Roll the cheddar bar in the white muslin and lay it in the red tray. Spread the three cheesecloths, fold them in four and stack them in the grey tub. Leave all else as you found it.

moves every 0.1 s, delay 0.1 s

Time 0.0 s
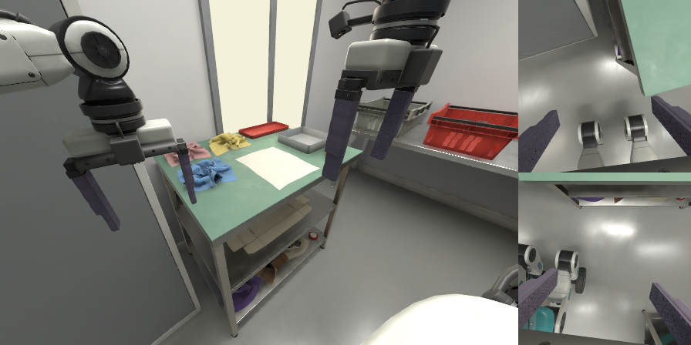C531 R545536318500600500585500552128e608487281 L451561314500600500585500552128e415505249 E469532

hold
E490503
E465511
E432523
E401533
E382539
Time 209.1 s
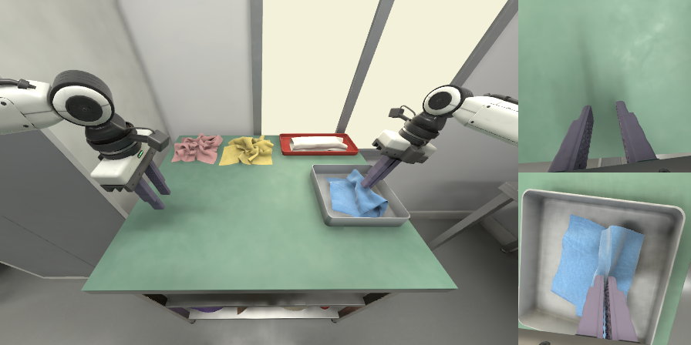C543 R588601343475597500597525500004e626535271 L440588320499599510500510401033e380518268 E500543

R515517500500500503500e503504495
R512513500500500502500e502506496
R508508500
R504504500501500501500
hold
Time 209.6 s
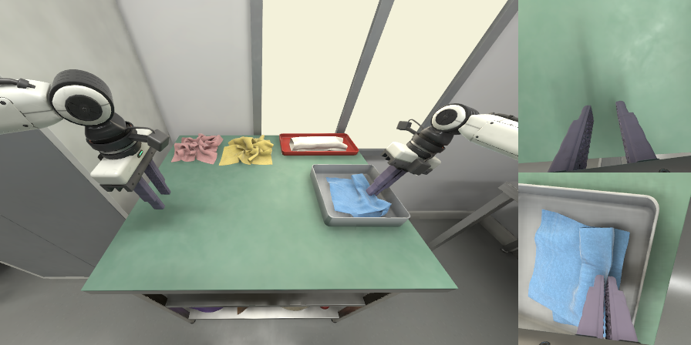C543 R594608343471596500596529500004e627537270 L440587321499599510500510401033e380518268 E500543

R500500500500500500500
hold
hold
R498496500500500499500
R495491500
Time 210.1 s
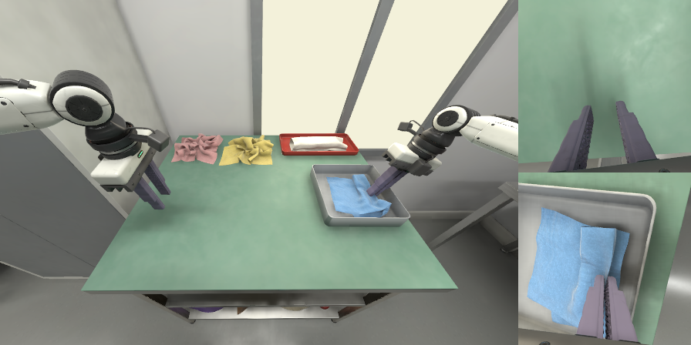C543 R594608343471596500596529500004e627537269 L440588320499599510500510401033e380518268 E500543

R491484500500500499500
R488479500500500498500
R484474500500500497500
R483472500500500497500
R483470500500500497500
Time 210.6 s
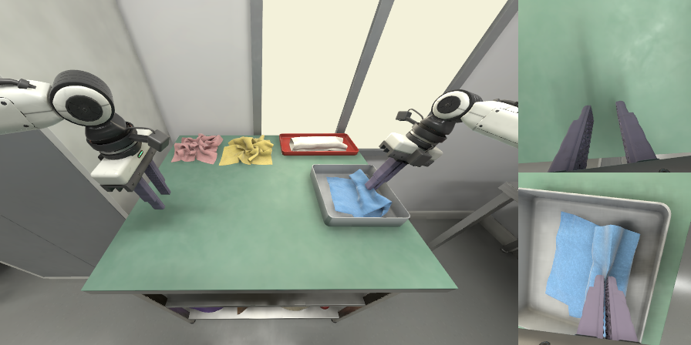C543 R589599343474597500597526500004e626534271 L440587320499599510500510401033e380518268 E500543

R482470500499500496500
R482470500499500496500e491484509
R483470500500500496500
R483470500500500496500
R482471500500500495500
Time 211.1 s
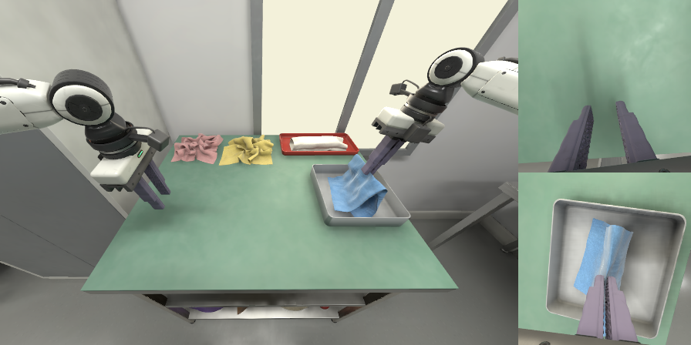C543 R578580343482598500598518500004e621525276 L440587320499599510500510401033e380518268 E500543

R481472500500500495500
R480473500500500496500
R479474501499500496500
R478475500499500496500
R475475500500500495500e479480511
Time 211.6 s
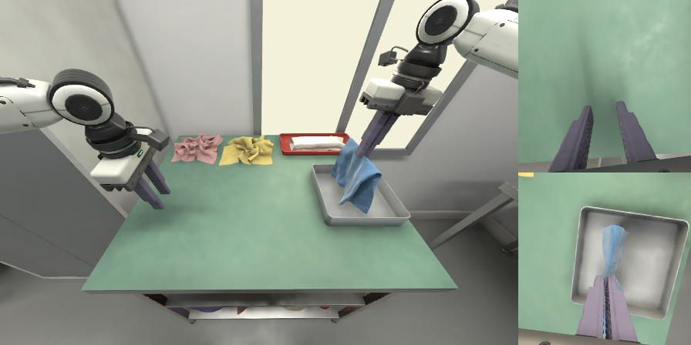C543 R569567343490599500599510500004e614519282 L440587321499599510500510401033e380518268 E500543

R473477500500500495500
R470484500500500496500
R469493500500500497500
R466500500500499498500
R464503500500500498500
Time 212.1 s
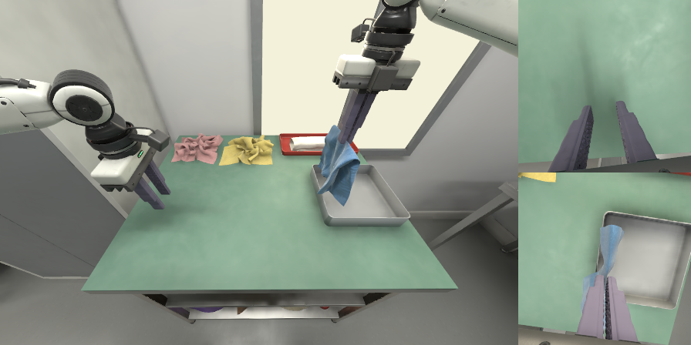C543 R554557343498600500600502500004e601511288 L440587320499599510500510401033e380518268 E500543

R467506501
R473510501
R482517500e492503505
R489522500
R493521500
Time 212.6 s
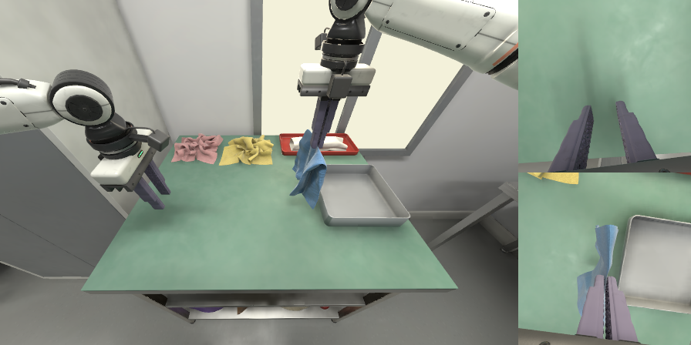C543 R537563343500600500600500500004e591512294 L440587321499599510500510401033e380518268 E500543

R496517500
R499509500
hold
hold
hold
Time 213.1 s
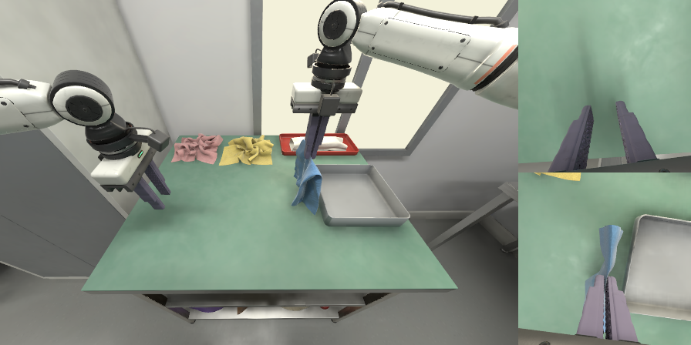C543 R536569343500600500600500500004e591514294 L440588320499599510500510401033e380518268 E500543

hold
hold
hold
hold
hold
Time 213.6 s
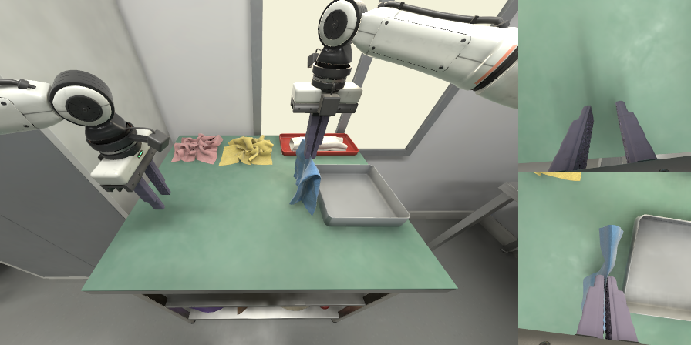C543 R536569343500600500600500500004e591514294 L440588320499599510500510401033e380518268 E500543

hold
hold
hold
hold
hold
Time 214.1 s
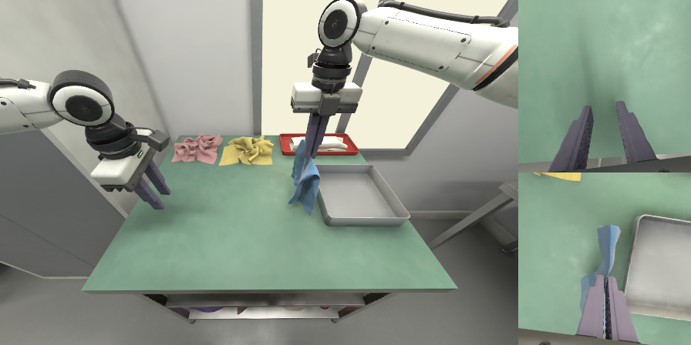C543 R536569343500600500600500500004e591514294 L440588320499599510500510401033e380518268 E500543

hold
hold
hold
hold
hold
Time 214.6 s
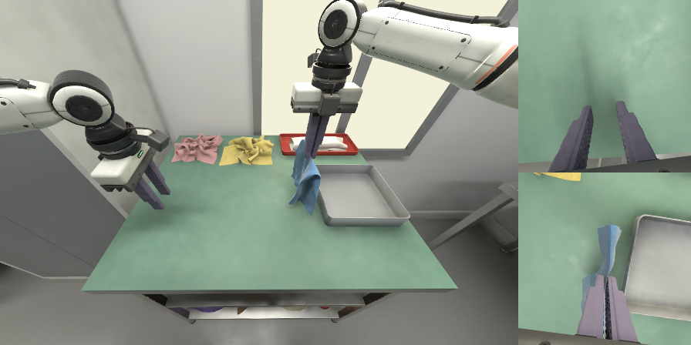C543 R536569343500600500600500500004e591514294 L440588320499599510500510401033e380518268 E500543

hold
hold
hold
hold
R503501500
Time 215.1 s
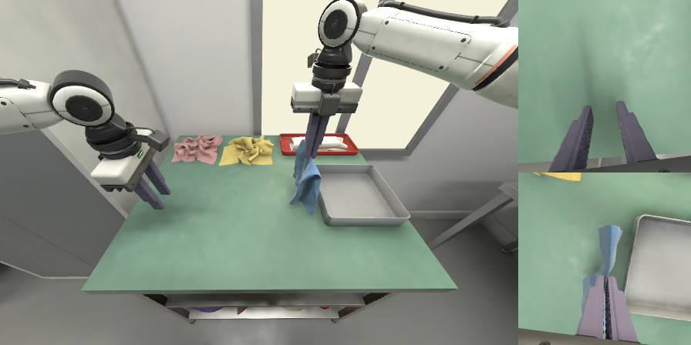C543 R536569343500600500600500500004e591514294 L440588320499599510500510401033e380518268 E500543

R508502500500500501500
R513504500500500503500
R516505500500500504500
R519507499500500505500
R521509500500500505500
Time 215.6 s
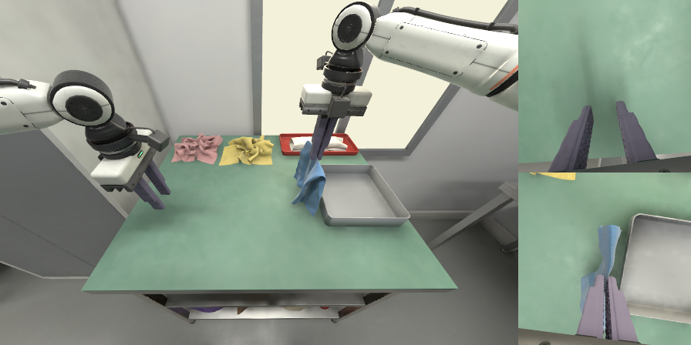C543 R541570343496600500600504500004e597516292 L440588320499599510500510401033e380518268 E500543

R522510500500500506500
R521511500500500506500
R520512500500500506500
R519514500500500507500
R518515500500500507500e519510486
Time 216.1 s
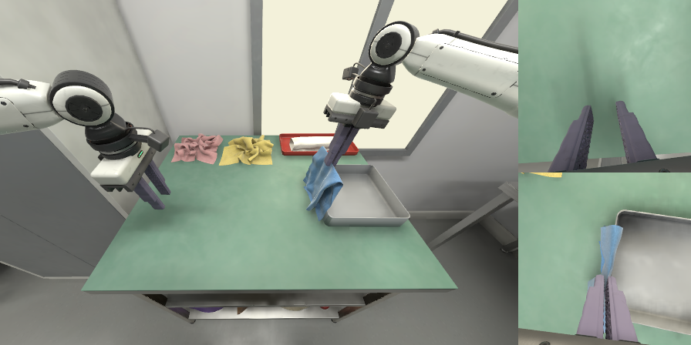C543 R552576343485599500599515500004e609523286 L440588321499599510500510401033e380518268 E500543

R518516499500500507500e517510487
R518516500500500507500e515511488
R518516500500500507500
R518516500500500506500
R517516500500500506500
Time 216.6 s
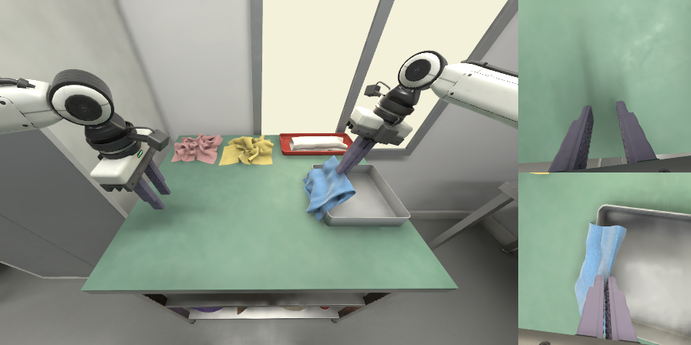C543 R563585343471596500596529500004e620530278 L440587320499599510500510401033e380518268 E500543

R517516500500500506500
R518516500500500506500
R518516500500500506500
R518515500500500505500
R520515500500500503500
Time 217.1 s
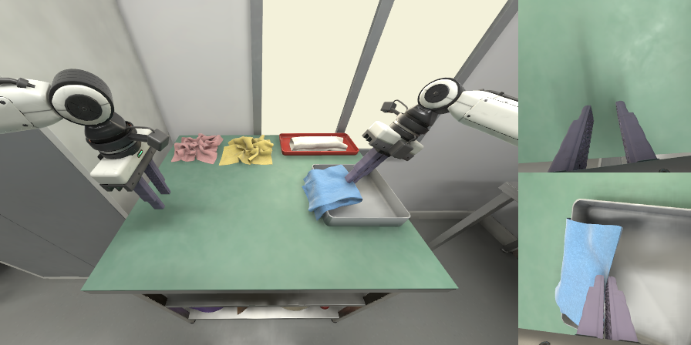C543 R573594343460592500592540500004e625536272 L440587321499599510500510401033e380518268 E500543

R520514500
R520514500500501501500
R521514500
R523514500500500498500
R524512500500499495500
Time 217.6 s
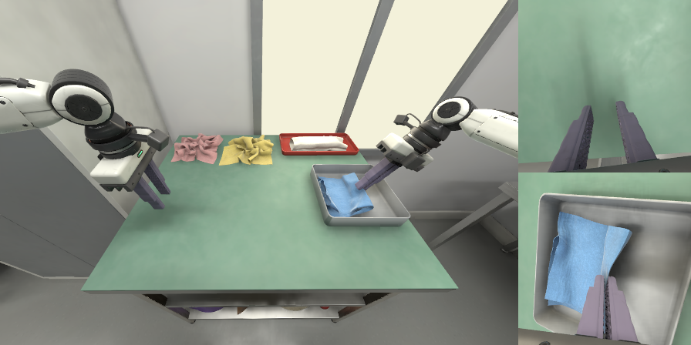C543 R583601343457590500590543500004e626539270 L440587320499599510500510401033e380518268 E500543

R522511500500500493500e501497498
R520510500500500492500e501494498
R515506500500500493500e500496500
R511504500500500494500
hold
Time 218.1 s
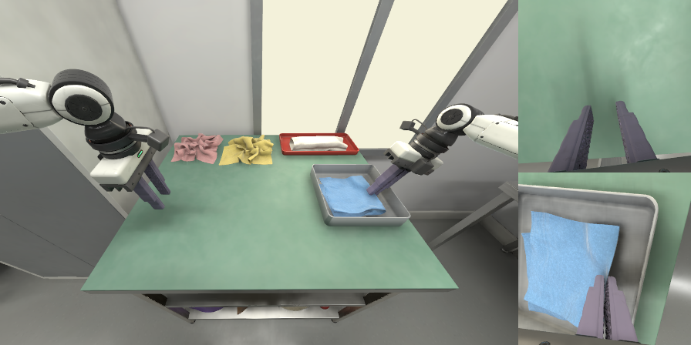C543 R595607343469595500595531500004e627537269 L440587320499599510500510401033e380518268 E500543

hold
hold
hold
R501500500500500499500
R502501500500500498511
R501500500500500497500
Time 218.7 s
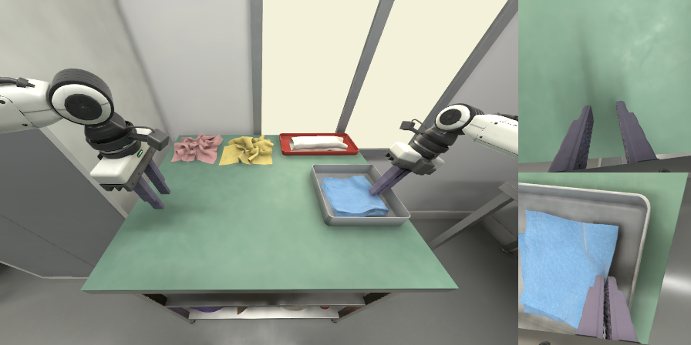C543 R596607343472596500596528500004e627537269 L440587321499599510500510401033e380518268 E500543

R500499500500500497500
R501499500500500497500
R501498500500500498500
R501492500500500498500
R502486500500500497503
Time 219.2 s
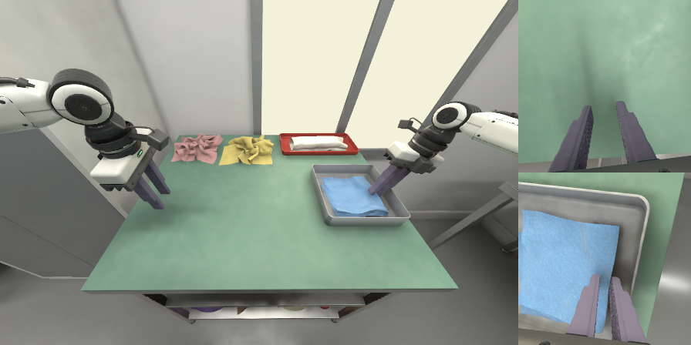C543 R596606343476597500597524500015e626537270 L440587320499599510500510401033e380518268 E500543

R502478500500500496500
R499471500500500495508
R493464500500500492500
R486460501500500490508
R475461505499500489500
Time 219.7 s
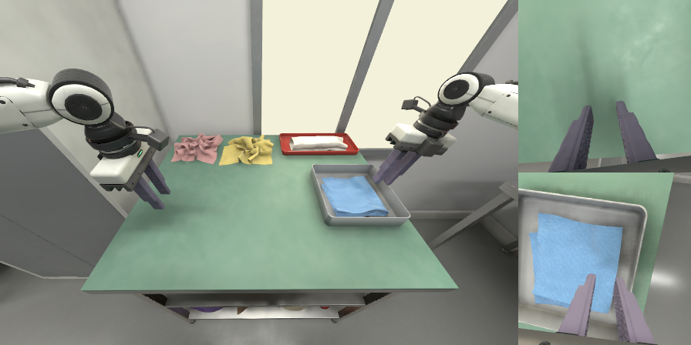C543 R595591343487599501599513500033e625531271 L440587320499599510500510401033e380518268 E500543

R468467508499500488500e475478526
R477481506500500492500
R492494502
hold
hold
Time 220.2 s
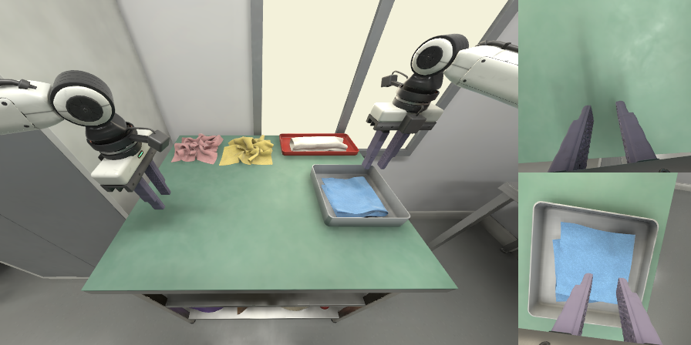C543 R585580346501600500600499500034e617524279 L440588321499599510500510401033e380518268 E500543

R499500500500498500500 L500500501500498499500
R498500499500496500500 L501500502500495499503
R497500498500495500500 L502500503501492498500
R496501497500493500500 L502500504501489498500
R495500496500491500500 L503500505501487498500
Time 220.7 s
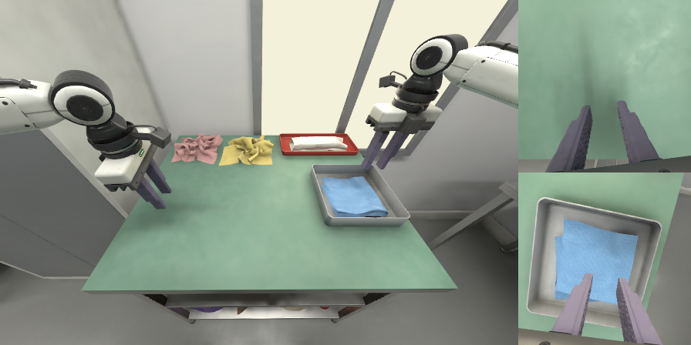C543 R583580345501600500600499508034e618524279 L440588322501599511512511401036e380518268 E500543

R495500496500489500500 L504500508501485497500
R495500496499489500500 L505500509501484497500
R495501496499489500500 L505501510501485497500
R495501496500489501500 L505501511501485497500e505496505
R495500496500490501500 L506500512501485497500
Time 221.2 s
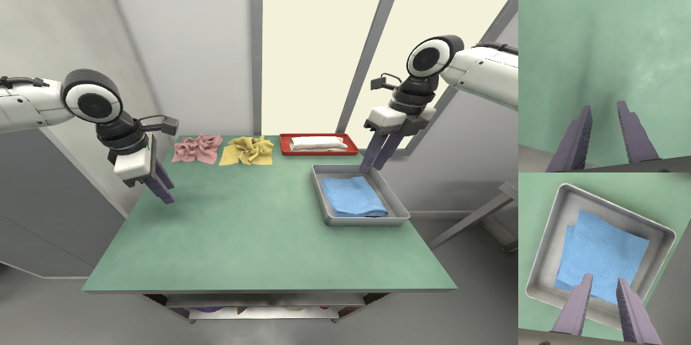C543 R581580343501600500596499526034e618525279 L443588326502599513537511408036e382518270 E500543

R495500496500490500500 L507500513502485497500
R494501496500489500500 L506501514502484497503
R495501496500489500500 L507501515501484497500
R495500495500489500503 L508501516501485497500
R495500496500489500500 L508501517502485498500
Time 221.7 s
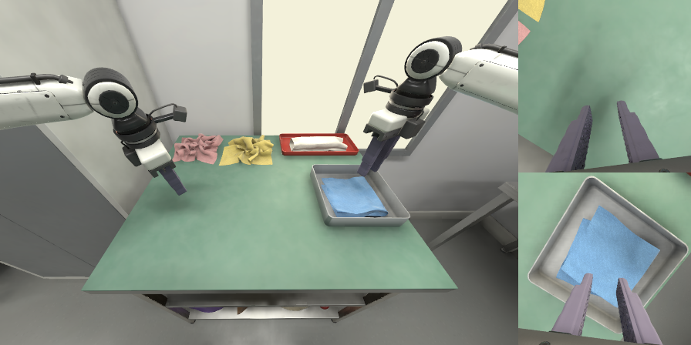C543 R578580341500600500589500545034e618525279 L446588334503599516563510423036e386517274 E500543

R495500496500490500500 L507501517502485498500
R494500496500490500500e500497499 L508501518501485497500
R494500496500489500500 L509501519501485497500e512497510
R495500496500489500500 L509502519502485497500
R495500495499489500500 L508501519502485497500
